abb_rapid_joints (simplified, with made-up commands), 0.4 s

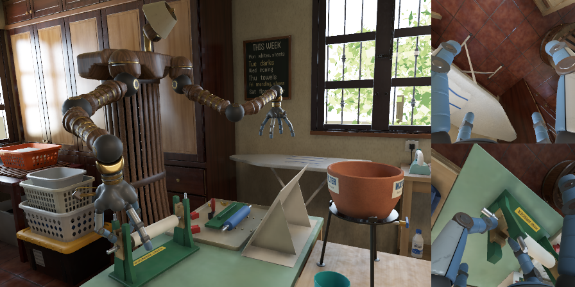R joints 75 77 -96 54 89 -84 -103, 581 -791 168, -8 13 -99, 14 98 12, 35, tips 0 -28 178, 128 0 170, 0 27 178, -129 0 170. L joints -14 66 75 100 -67 -108 13, 607 564 299, 0 0 -100, 4 -100 0, 195, tips 0 110 179, 110 0 179, 0 -110 179, -110 0 179. Torso joints 520. Base. Camera 1314 -1426 596, -50 85 -17, 86 51 -4
T_ROB_R: MoveAbsJ [75.1,77.3,-96.3,53.7,89.1,-84.0,-103.4], v10, fine, tool0;
T_ROB_R: g_MoveTo 35.0;
T_ROB_R: Set_thumb [0.0,-27.9,177.9];
T_ROB_R: Set_index [128.2,0.2,170.5];
T_ROB_R: Set_middle [0.1,26.6,177.6];
T_ROB_R: Set_ring [-128.7,0.0,170.0];
T_ROB_L: MoveAbsJ [-13.6,65.6,74.9,99.8,-67.0,-107.8,13.2], v10, fine, tool0;
T_ROB_L: g_MoveTo 195.4;
T_ROB_L: Set_thumb [0.0,109.7,178.8];
T_ROB_L: Set_index [109.8,0.0,178.8];
T_ROB_L: Set_middle [0.0,-109.8,178.8];
T_ROB_L: Set_ring [-109.8,0.0,178.8];
Set_torso [520.1];
Set_base [0.0,0.0,0.0];

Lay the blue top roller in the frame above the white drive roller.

T_ROB_R: MoveAbsJ [75.7,80.2,-94.4,58.4,89.6,-87.5,-97.3], v150, fine, tool0;
T_ROB_R: g_MoveTo 40.7;
T_ROB_R: Set_thumb [0.0,-31.0,178.9];
T_ROB_R: Set_index [145.1,0.2,158.1];
T_ROB_R: Set_middle [0.1,30.7,178.5];
T_ROB_R: Set_ring [-145.1,0.0,158.2];
T_ROB_L: MoveAbsJ [-13.5,65.6,75.0,99.7,-66.9,-107.8,13.2], v10, fine, tool0;
Set_base [-0.2,0.1,0.0];
